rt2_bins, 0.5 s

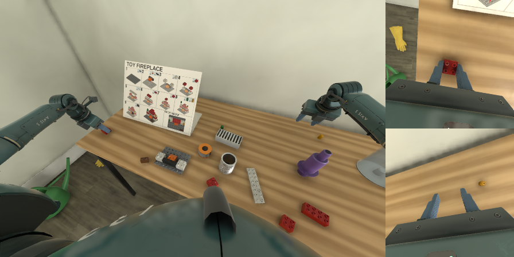R 645 -452 84, 36 -13 -92, -33 -94 0, 51. L 515 520 21, 29 -11 -95, -35 -94 0, 31. Base. Camera 110 11 500, 70 10 -71, 14 -99 0

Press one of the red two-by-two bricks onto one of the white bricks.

0 128 128 128 128 128 128 138 128 128 166 128 128 128 255 128 128 128
